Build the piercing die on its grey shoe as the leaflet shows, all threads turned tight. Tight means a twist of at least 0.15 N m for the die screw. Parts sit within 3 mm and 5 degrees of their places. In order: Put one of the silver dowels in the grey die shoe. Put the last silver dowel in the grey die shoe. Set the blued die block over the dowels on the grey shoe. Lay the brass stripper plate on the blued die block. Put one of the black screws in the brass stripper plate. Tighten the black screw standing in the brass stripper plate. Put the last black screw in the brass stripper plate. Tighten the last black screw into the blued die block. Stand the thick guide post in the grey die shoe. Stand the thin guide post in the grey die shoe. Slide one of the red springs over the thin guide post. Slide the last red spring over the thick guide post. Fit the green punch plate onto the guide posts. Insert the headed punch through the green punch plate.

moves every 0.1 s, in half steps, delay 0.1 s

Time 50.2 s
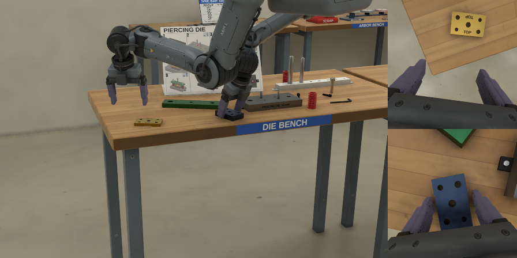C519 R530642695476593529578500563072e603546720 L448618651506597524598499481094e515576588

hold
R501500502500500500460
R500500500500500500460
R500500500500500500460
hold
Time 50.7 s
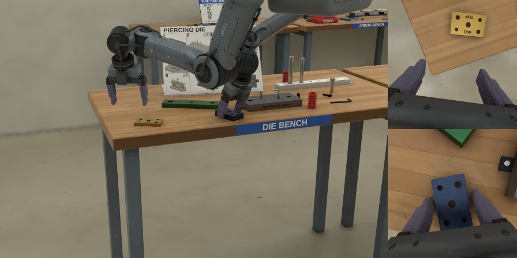C519 R530642695476593529577500563072e603546720 L448618651506597524598499481094e515576588

hold
R500500500500500500460
R500500500500500500490
R500500500500500500490
R500500500500500500490
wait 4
R501480502500498500500
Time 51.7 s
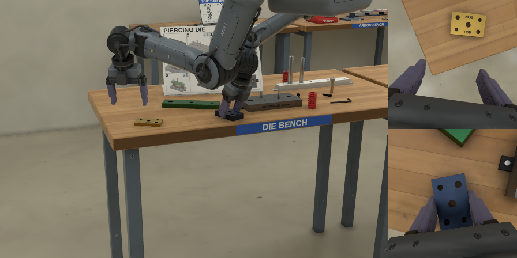C519 R531642695476593529577500563056e603546720 L448618651506597524598499481094e515576588

R504460505500494500500
R512448517500484500500
R524444526500474500500
R534450531501468502500
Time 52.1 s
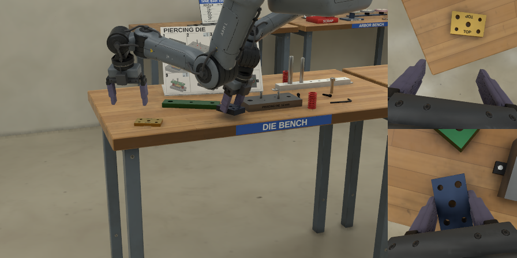C519 R532636696474593527573500568056e606542723 L448618651506597524598499481094e515576588

R536460532501466502500
R538466531500464500500
R537468534500464500500
R539472535500464500500
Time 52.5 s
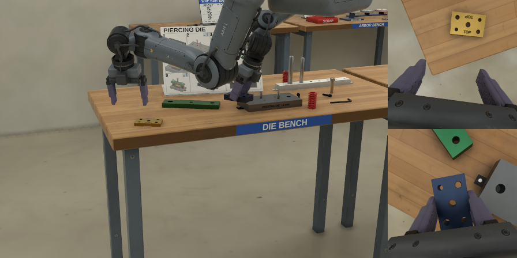C519 R540627703468593520553501585056e622531728 L448618651506597524598499481094e515576588

R542474536500464500500
R542474536501464502500
R542476536503464501500
R545480538502464499500
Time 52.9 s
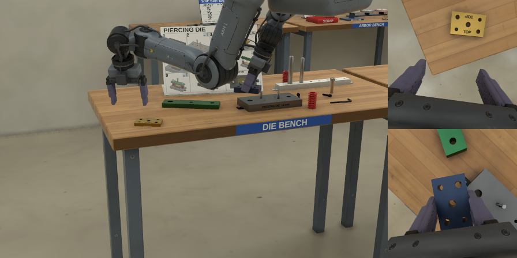C519 R549622711464593510528501596056e637522729 L448618651506597524598499481094e515576588

R543482538500464500500
R543484538500464500500
R545486540500466500500
R547492539500466500500
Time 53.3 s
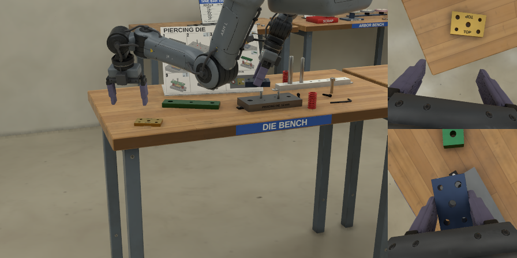C519 R558619719462593500500500600056e649515726 L448618651506597524598499481094e515576588

R547498539501466502500
R542510536501468502500
R538524531502474499500
R523532518502486499500
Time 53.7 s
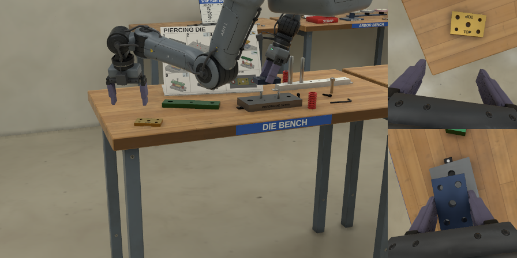C519 R568619727463592490475500597056e654511724 L448618651506597524598499481094e515576588

R506530506
R500518500
hold
hold
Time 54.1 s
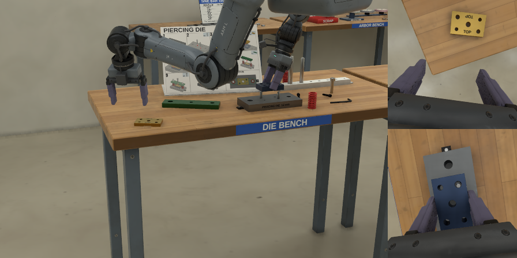C519 R571626729464593488469500595056e653514724 L448618651506597524598499481094e515576588

hold
hold
hold
R501502502498500501500
R501512504e487498506
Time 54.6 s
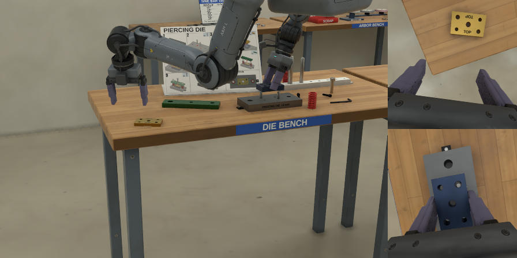C519 R571626729464593488469500595056e653514724 L448618651506597524598499481094e515576588

R501516502e485500507
R498516501e491508503
R502524499
R504534499
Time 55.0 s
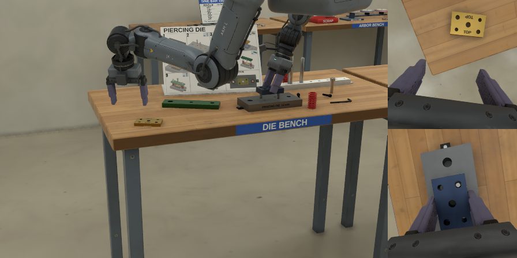C519 R571629729464592488469501595056e650514725 L448618651506597524598499481094e515576588

R506538498
R505534496
R505522496
R506512498500500500500
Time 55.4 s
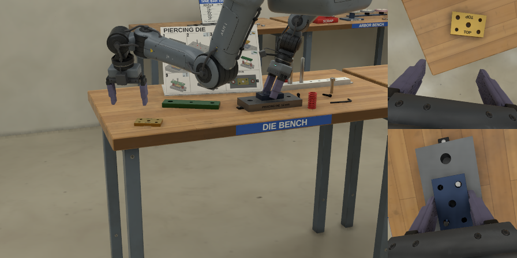C519 R571635729464592487469501595056e648517726 L448618651506597524598499481094e515576588

R504506499
R501498502500500500500
hold
hold
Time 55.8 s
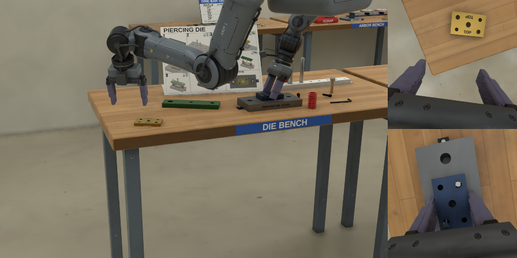C519 R571635729463592488469500595056e648517726 L448618651506597524598499481094e515576588

hold
R498500501500500500516
hold
hold
hold
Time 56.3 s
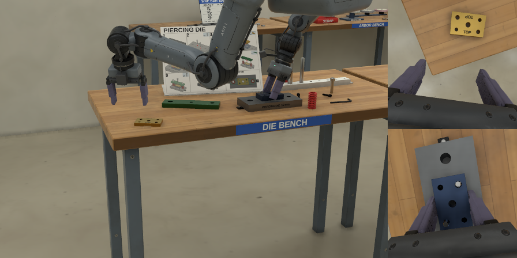C519 R571635729463592488469500595056e648517726 L448618651506597524598499481094e515576588

hold
hold
R502502499
hold
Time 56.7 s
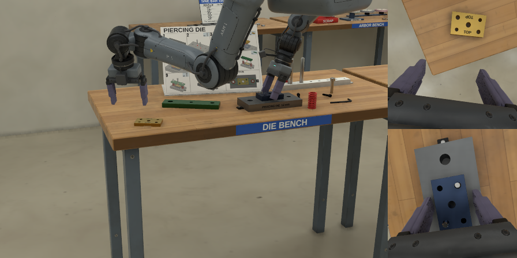C519 R571635730463592488469500595072e648517726 L448618651506597524598499481094e515576588

hold
hold
R500478500 L489500487
R497456499 L475500470
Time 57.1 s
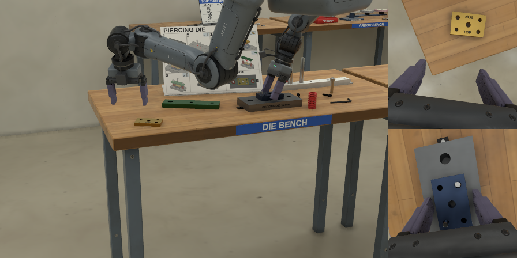C519 R571635729463592487469501595072e648517726 L448618651506597524598499481094e515576588

R477446489500502500500 L462500456
R454444476500504500500 L452500445
R429454465500508500500 L444500435
R414468458500510500500 L443500431
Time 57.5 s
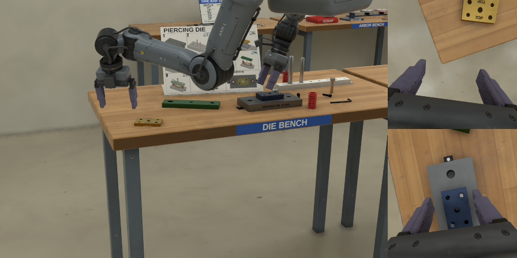C519 R564623726463592489471500596072e650514726 L439618640506597524598499481094e512576586

R408480453500510500500 L446498436
R406484454500510500500 L452498445
R406488454499510498500 L465500459
R406490454500510500500e410522514 L478500472
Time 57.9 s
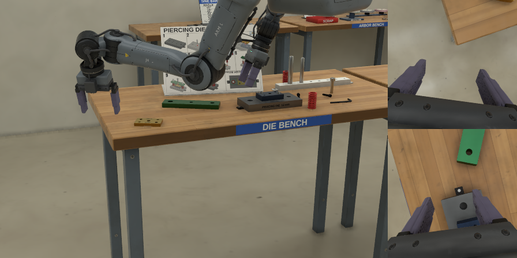C519 R544618716462592492479500598072e638518729 L428618627506597524598499481094e506575583

R408494453500510500500e408518510 L489500485
R408496453500510500500
R406496454500510500500
R406498454502510499500
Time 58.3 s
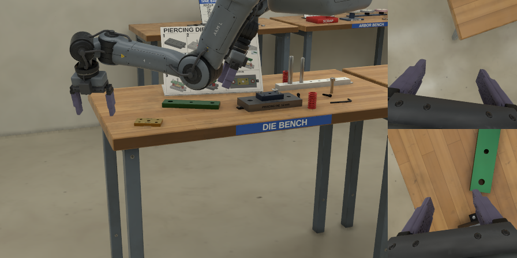C519 R523617705462592494487501599072e618523731 L426618624506597524598499481094e504574582

R406500454502510499500
R406502454500510500500
R406504454500510500500
R406506454500510500500
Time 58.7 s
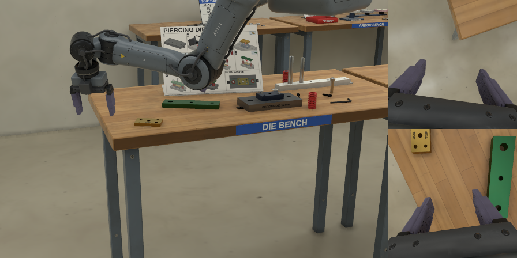C519 R503617695462593498494500600072e596528727 L426618624506597524598499481094e504575582

R406508454500512500500
R409510455500510500500
R409514455500510500500
R409518457500510500500
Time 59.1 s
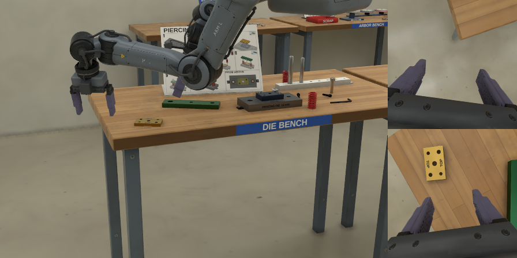C519 R482620685463593500502501600072e575532717 L426618624506597524598499481094e504575582

R414524459500510500500
R427528466503508501500
R451528479503504501500
R471524491500502500500
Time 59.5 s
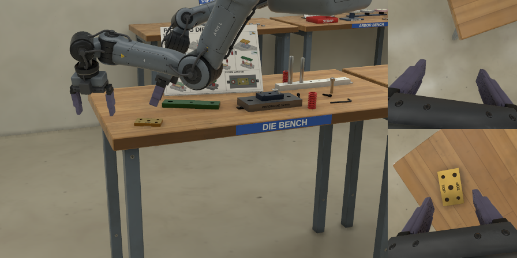C519 R464625676463593503509500600072e557535701 L426618624506597524598499481094e504575582

R487516500 L501500502
hold
hold
hold
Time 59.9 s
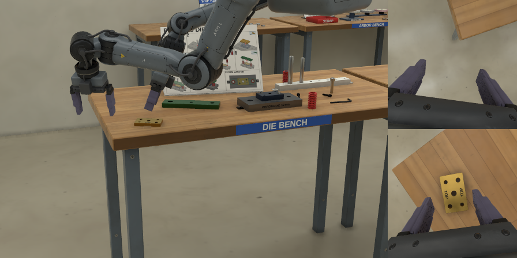C519 R462628675463593503510500600072e554537696 L426618624506597524598499481094e504574582

hold
hold
R494520502501500502500
R491540503
R487550500
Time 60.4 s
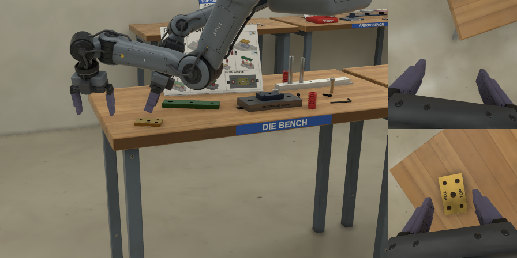C519 R461631676462593504510500600072e554537695 L426618624506597524598499481094e504574582

R485548501
R490542501
R492530503
R496516501
